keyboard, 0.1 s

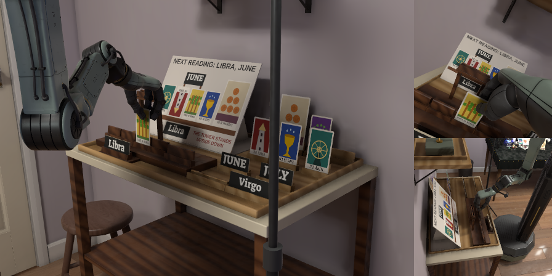R -194 310 1379, 3 95 31, 73 -24 64, 0, tips 20 47 148, 27 66 150, 5 66 149, -16 61 145. Base. Camera 1272, -1 27 96, 100 3 0

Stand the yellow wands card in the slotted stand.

> z4 thumb 0 -3 0 index 0 3 0 middle 0 2 0 ring 0 2 0
